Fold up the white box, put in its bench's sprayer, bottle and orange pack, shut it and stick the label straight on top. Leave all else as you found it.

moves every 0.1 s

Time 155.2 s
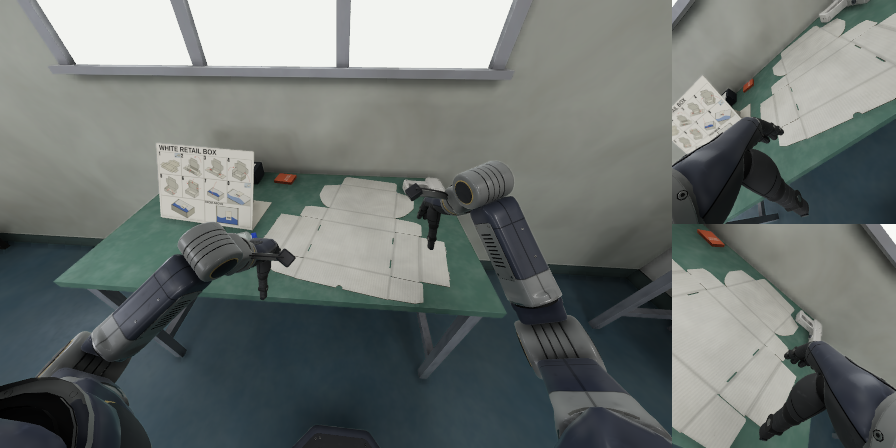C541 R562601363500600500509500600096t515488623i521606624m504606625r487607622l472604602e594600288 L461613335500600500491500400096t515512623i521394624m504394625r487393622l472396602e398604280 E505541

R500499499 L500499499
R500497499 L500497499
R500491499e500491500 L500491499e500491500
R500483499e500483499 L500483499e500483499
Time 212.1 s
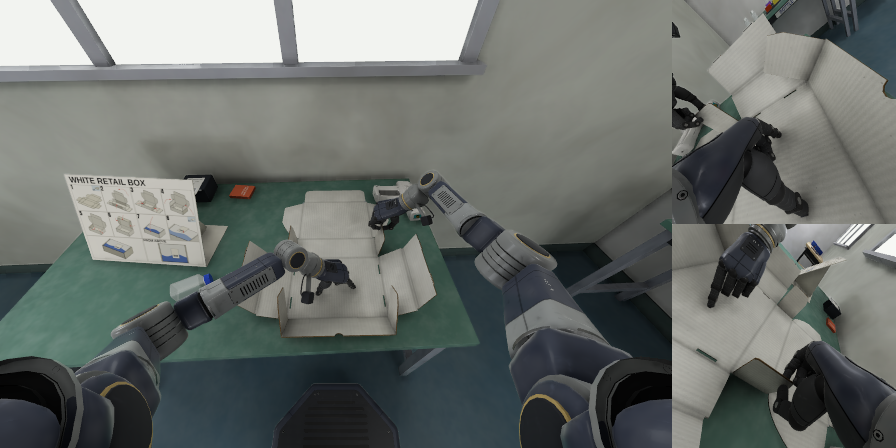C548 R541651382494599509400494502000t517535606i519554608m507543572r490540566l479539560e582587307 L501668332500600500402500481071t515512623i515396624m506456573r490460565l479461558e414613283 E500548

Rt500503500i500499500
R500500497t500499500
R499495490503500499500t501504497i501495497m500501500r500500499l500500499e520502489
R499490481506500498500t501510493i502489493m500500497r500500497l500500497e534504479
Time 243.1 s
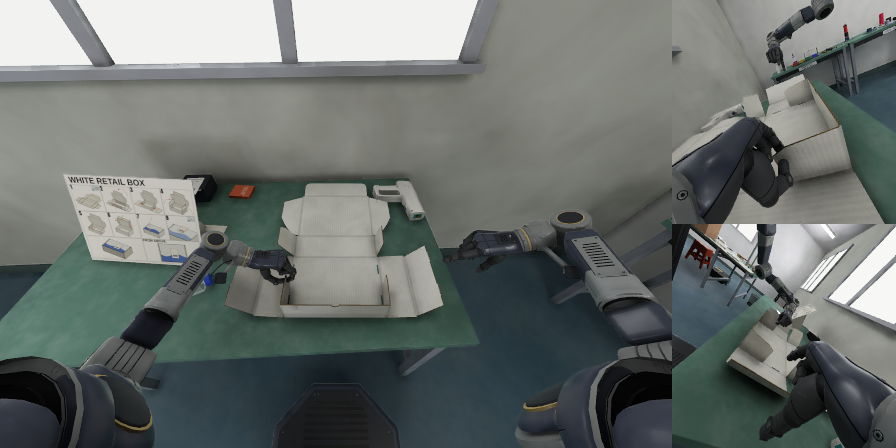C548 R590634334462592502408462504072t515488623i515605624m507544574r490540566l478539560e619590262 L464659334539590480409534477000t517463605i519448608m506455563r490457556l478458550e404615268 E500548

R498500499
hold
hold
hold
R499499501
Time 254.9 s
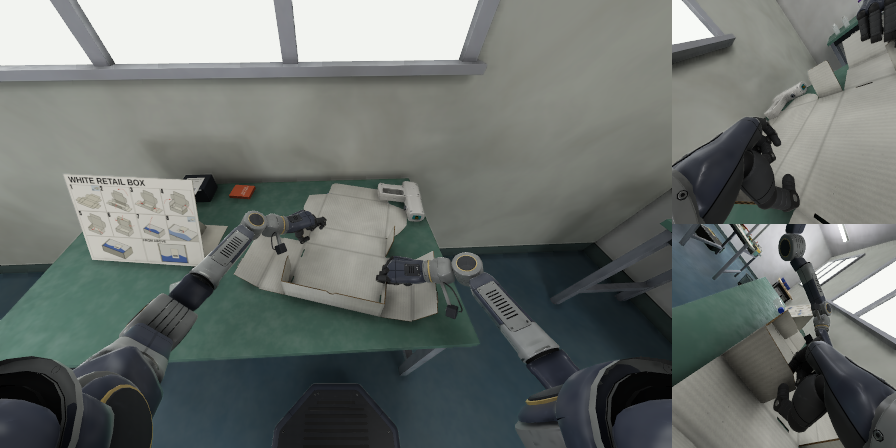C548 R538658335464589529407462499000t518536605i519552608m506545562r490543556l478542551e603615251 L481654379533592521421539452029t516483607i516423608m506457574r490460566l479461560e417612286 E500548

L477480500497507509500t501493499i501507498m500500498r500499498l500499498e483477513
L479487500499511510500t500497500i500502500m500499500r500499500l500499500e491478516
L483492500500513510500t501493498i501507498m500500498r500500498l500500499
L486495500500514510500t501501500i500500501m500500501r500500501l500500501
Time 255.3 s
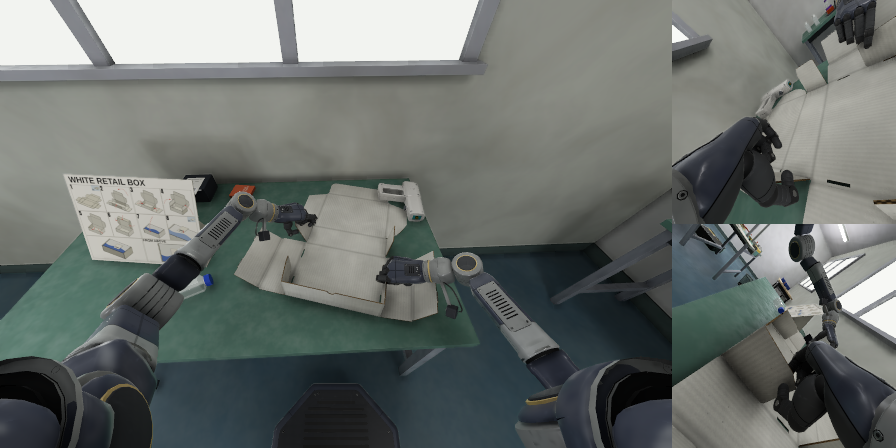C548 R538658335464589528407462499000t518536605i519552608m506545562r490543556l478542551e604615251 L472650379521597515410525466019t516477605i517429606m506456573r490460565l478461559e412602292 E500548

L486497500501514510500t500499500i500503500r500501500l501500500
Rt501516493i505480483 L486497500501514509500t500503501i500497501r500500501l501500501
L487497500501514509500
L488497500501512508500
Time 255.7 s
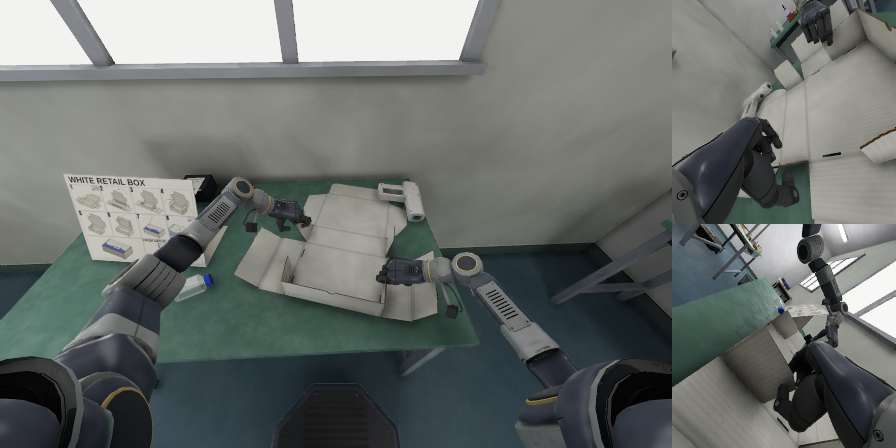C548 R538658334464589528407462499000t518536605i519552608m506545562r490543556l478542551e604615251 L466649380510599513402512486022t516479606i517427607m506457574r490460566l479461560e414595299 E500548

L490498499500510507500
L493498499500508505500
L496498499500505504500
L498499499500502502500
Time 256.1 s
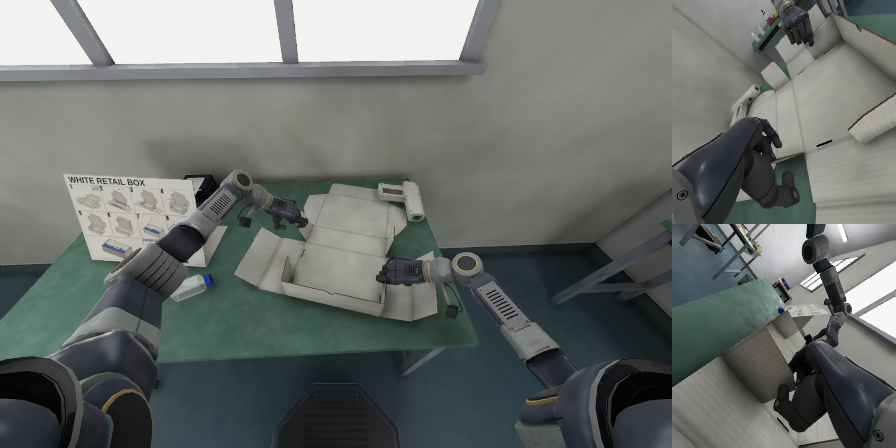C548 R538658334464589528407462499000t518536605i519552608m506545562r490543556l478542551e604615251 L462648379505599512400505496023t517479606i517427607m506457574r490460566l479461560e415591302 E500548

L499500499
hold
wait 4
L500499498
hold
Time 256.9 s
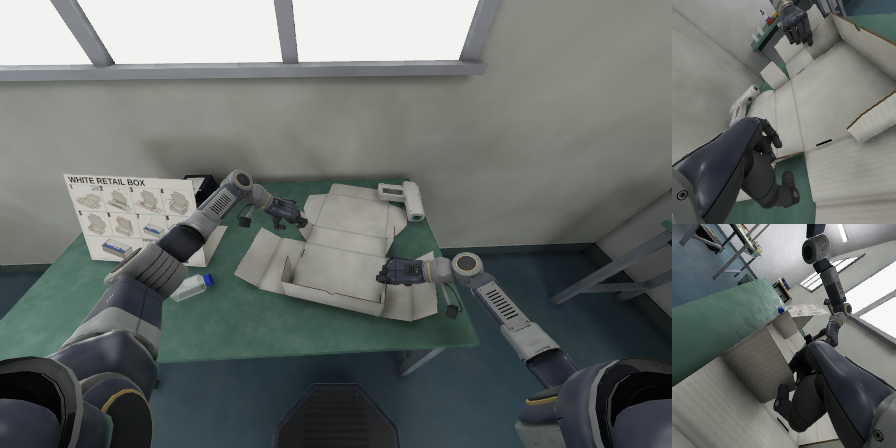C548 R538658334464589528407462499000t518536605i519552608m506545562r490543556l478542551e604615251 L462648379505599512400505496023t517479606i517427607m506457574r490460566l479461560e415591302 E500548

Ri505480482
hold
hold
L505500506505502494500t500495500i500505500
L510501513509504488500
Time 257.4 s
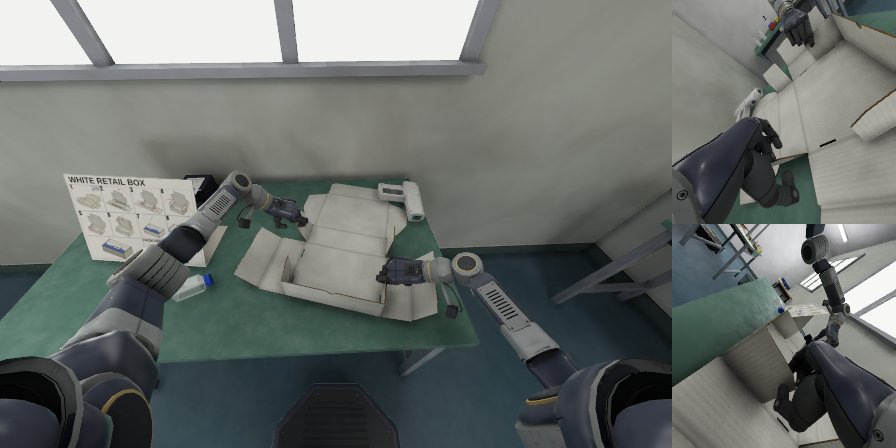C548 R538658335464589529407462499000t518536605i519552608m506545562r490543556l478542551e604615251 L464648382511598517401512499019t517477606i517429607m506457574r490460566l479461560e416592302 E500548

L511503517510502488500
L510504519509498490500t500498499i500502499l500500499
L508504520507494495500t501500500i500501500l500501500
L506505519505491499500t500500499i500503499l500500499
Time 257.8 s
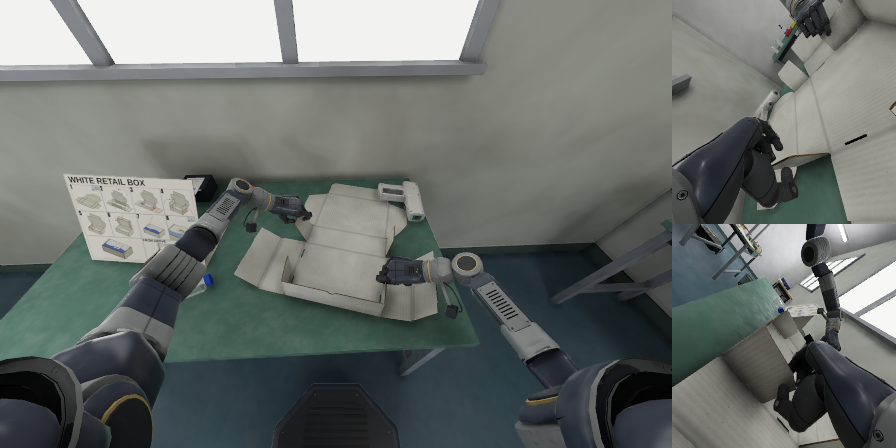C548 R538658334464589528407462499000t518536605i519552608m506545562r490543556l478542551e604615251 L468650391521593529403523496015t517474606i517432607m506457574r490460566l479461559e422595304 E500548

L505505519504489500500t500495498i501508498m500500497r500500497l500500498
Rt501515494i505480481 L504504518504489500500t500500501i500499501m500500501r499500500l500500501
L503502510503493500500t500501501m500500501r500500501l500500501
hold
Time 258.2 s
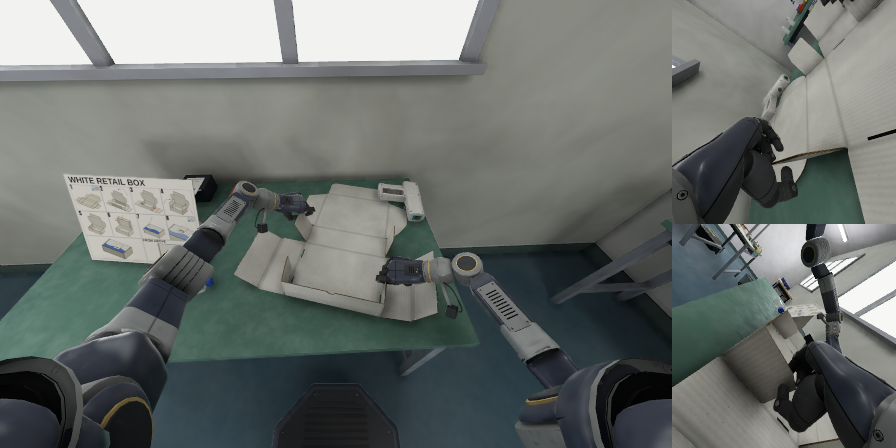C548 R538658334464589528407462499000t518536605i519552608m506545562r490543556l478542551e603615251 L469652397517592536404523485014t517474606i517432608m506457574r490460566l479461559e425596304 E500548

hold
Lt500496500i500504500
Lt501495500
Li501505500
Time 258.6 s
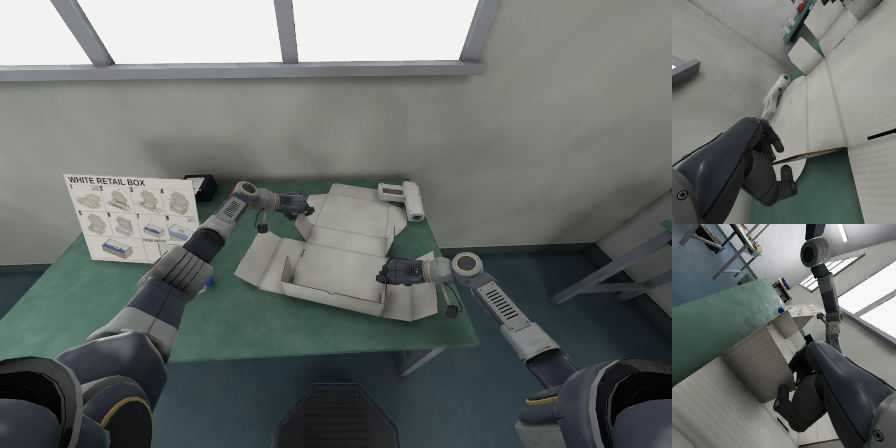C548 R538658334464589529407462499000t518536605i519552608m506545562r490543556l478542551e604615251 L469652397517592536404523485009t517470606i517435608m506457574r490460566l479461560e425596304 E500548

L500499499i500505500
Lt500499500i501505500
Lt500499500i501505500
Lt500497500i501505500
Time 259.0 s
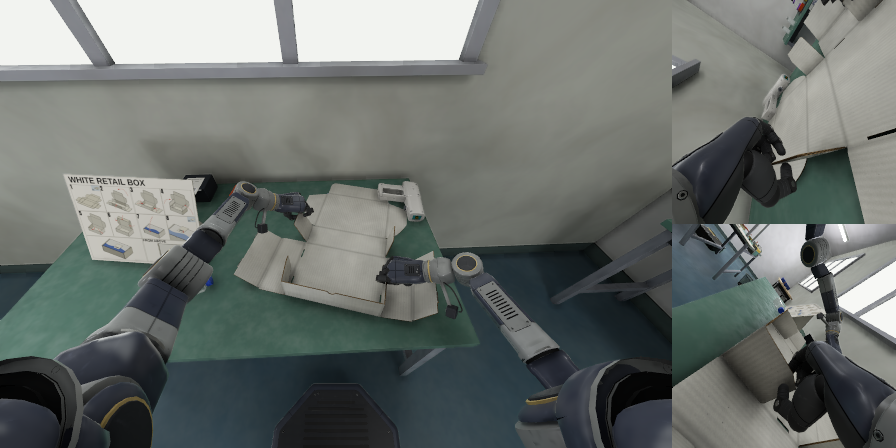C548 R538658334464589529407462499000t518536605i519552608m506545562r490543556l478542551e604615251 L469652397517592536404523485004t518468606i519441608m506457574r490460566l479461560e425596304 E500548

Lt500496500i500505500
Lt500496500i500505500
Lt500501500i501505500
Lt500500499i500501499
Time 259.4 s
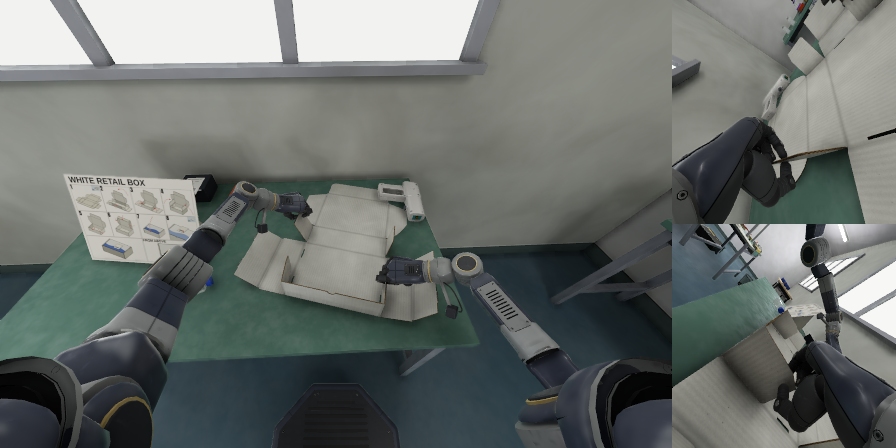C548 R538658334464589529407462499000t518536605i519552608m506545562r490543556l478542551e604615251 L469652397517592536404523485000t518467607i519447608m507457574r490460566l479461560e425596304 E500548

Lt501495496i501504496m500500498r500500498l500500498
Lt501487494i502510493m500500497r500500497
Lt501486493i502511493m500500497l501500497
L499499498m500500497r500500497e498497501
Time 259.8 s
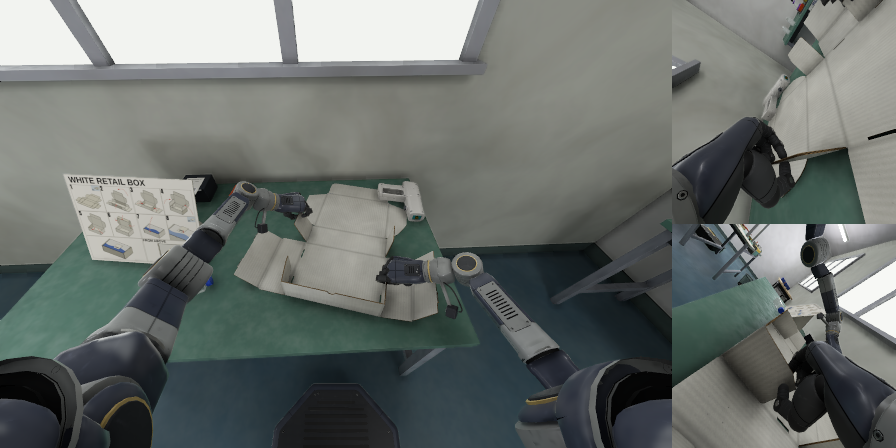C548 R538658334464589529407462499000t518536605i519552608m506545562r490543556l478542551e603615251 L470652397517592536404524485000t518464606i520447607m507456571r490460563l479461557e425596304 E500548

Rt500515495i505479480 L496499493499500501500t502486492i503513492m500500497r500500497l501499497e491499497
L492499486498500502500t502488493i502512493m500500497
L490499483497500502500t501492496i501508496m500500497r500500497l500500498
L490499483497500503500t501491495i502508495m500500497l500500498
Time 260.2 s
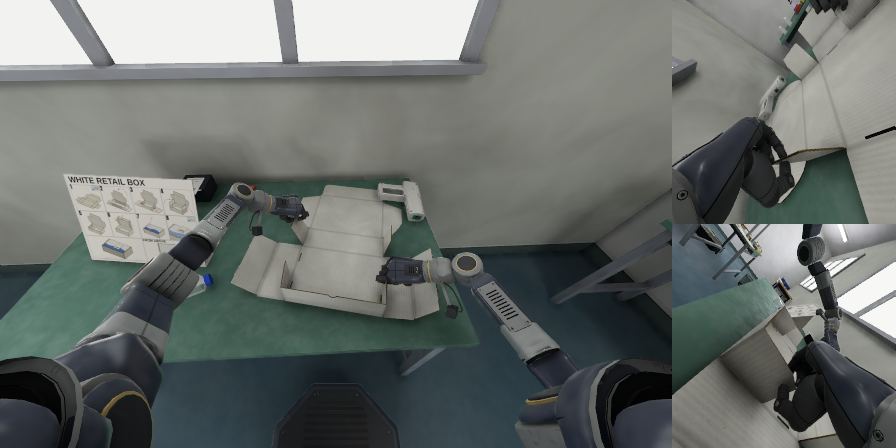C548 R538658334464589528407462499000t517536606i519551608m506545562r490543556l478542551e604615251 L466651392515593533403521485000t518464606i519448607m507456567r491460560l479460554e419597301 E500548

L491499483498501503500t500494497i501506497m500500497r500499497l500500498
L492499483498501502500m500500497l500499498
L492499483497500502500
L492500482497500503500m500499498r499499499l500499499
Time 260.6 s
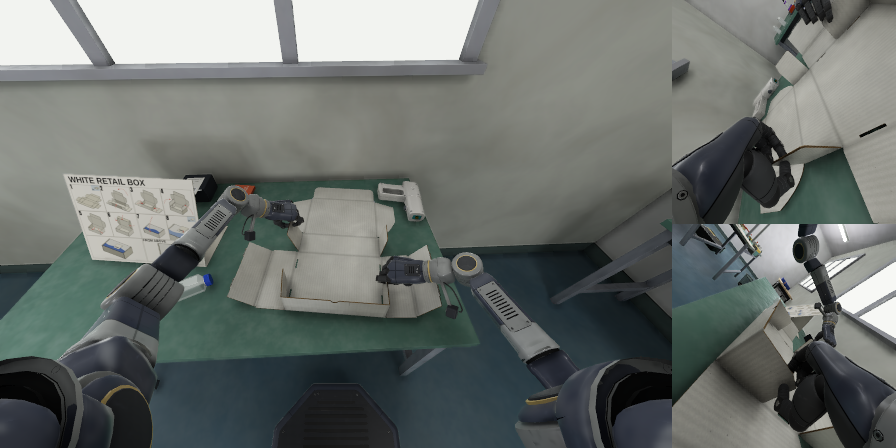C548 R538658334464589528407462499000t517536605i519551607m506545562r490543556l478542551e604615251 L462651384512595530403517485000t518464606i519448607m507456564r491459557l479459552e412599295 E500548

L492499483497501502500t501493497i502507497r499499499l500499499
L493499483497501502500e488499491
L495499485498500502500
L496499488499500502500t500492496i498507495r500499499
